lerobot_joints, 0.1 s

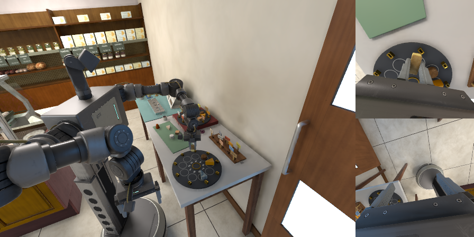R joints 135 52 -130 129 -71 19 -137, 410 -360 1142, 0 0 -100, -88 -47 0, 110. L joints 88 24 -109 90 -71 -1 71, 539 195 931, -1 0 -100, 100 9 -1, 22. Torso joints 830. Base. Camera 628 -663 1667, -17 85 -50, 99 14 -9
{"right_j1.pos": 135.4, "right_j2.pos": 51.5, "right_j3.pos": -130.1, "right_j4.pos": 129.0, "right_j5.pos": -71.5, "right_j6.pos": 19.0, "right_j7.pos": -137.3, "right_grip.pos": 100, "left_j1.pos": 88.3, "left_j2.pos": 23.6, "left_j3.pos": -108.7, "left_j4.pos": 89.9, "left_j5.pos": -70.7, "left_j6.pos": -1.1, "left_j7.pos": 71.3, "left_grip.pos": 20, "t1.pos": 830.4, "forward.pos": 0.0, "left.pos": 0.0, "turn_left.pos": 0.0}

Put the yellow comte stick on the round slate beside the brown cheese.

{"right_j1.pos": 135.5, "right_j2.pos": 51.4, "right_j3.pos": -130.0, "right_j4.pos": 129.2, "right_j5.pos": -71.5, "right_j6.pos": 19.0, "right_j7.pos": -137.0, "right_grip.pos": 100, "left_j1.pos": 85.9, "left_j2.pos": 19.1, "left_j3.pos": -109.0, "left_j4.pos": 82.2, "left_j5.pos": -69.4, "left_j6.pos": -1.0, "left_j7.pos": 70.4, "left_grip.pos": 19, "t1.pos": 830.5, "forward.pos": -0.1, "left.pos": 0.0, "turn_left.pos": 0.0}
